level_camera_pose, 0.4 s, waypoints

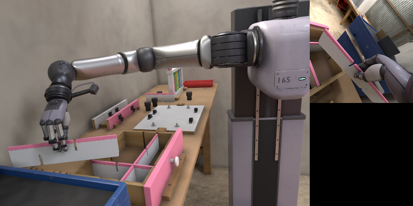R -247 218 480, 1 99 -11, 2 -11 -99, 1, tips 13 33 105, 21 46 106, 5 46 106, -9 35 49. Base. Camera 1135, -3 27 96, 100 10 0
R438555370501599489502489401001t500500500i500500500m500500500r500500500 B500500500

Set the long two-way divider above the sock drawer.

R451554377506600493553491416000t501510497i499496498m500495498
